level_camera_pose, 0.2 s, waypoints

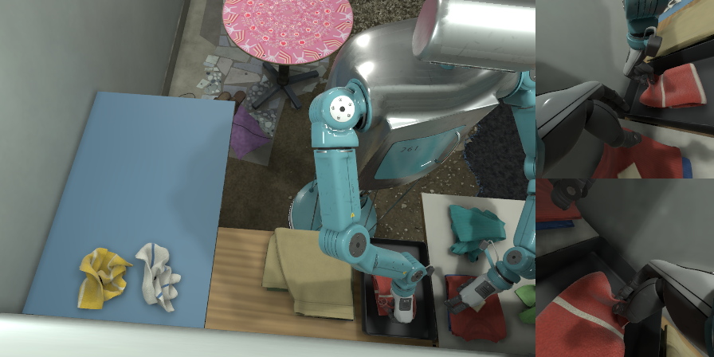R 428 1165 53, 0 100 1, 0 1 -100, 2, tips 15 29 124, 21 44 124, 3 46 125. L 587 1080 88, -6 100 -6, 74 8 67, 48, tips 15 -15 125, 21 -78 126, 4 -78 126. Base. Camera 1213, 2 92 40, 100 -2 0
R607791263500600501500501400002t500500500i500500500m500500500 L647770272494600494574508567048t500500500i500500500m500500500 B500500500

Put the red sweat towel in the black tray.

R606794262501600501500501400000t503530488i498484491m502490494
